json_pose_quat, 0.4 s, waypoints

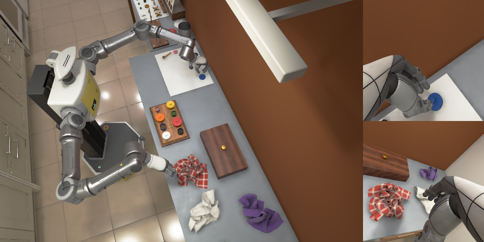R 577 -458 1116, 0 0 -100, 97 -26 0, 104, tips 9 -10 133, 25 112 135, 7 113 135, -11 113 131. L 811 296 956, -1 0 -100, -95 -32 1, 21, tips 15 -32 134, 25 -69 136, 7 -69 135, -11 -44 71. Base. Camera 723 -833 2366, -3 46 -89, 100 1 -3
{"right": {"position": [0.577, -0.458, 1.116], "rotation": [0.000, 0.793, 0.609, -0.001], "gripper": 0.104, "thumb": [0.009, -0.010, 0.133], "index": [0.025, 0.112, 0.135], "middle": [0.007, 0.113, 0.135], "ring": [-0.011, 0.113, 0.131]}, "left": {"position": [0.811, 0.296, 0.956], "rotation": [0.002, 0.812, -0.584, -0.005], "gripper": 0.021, "thumb": [0.015, -0.032, 0.134], "index": [0.025, -0.069, 0.136], "middle": [0.007, -0.069, 0.135], "ring": [-0.011, -0.044, 0.071]}, "base": [0.000, 0.000, 0.000]}

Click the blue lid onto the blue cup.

{"right": {"position": [0.577, -0.457, 1.116]}, "left": {"position": [0.822, 0.317, 0.924], "rotation": [-0.001, 0.817, -0.577, 0.000], "gripper": 0.022, "thumb": [0.016, -0.032, 0.134], "middle": [0.007, -0.070, 0.136]}}
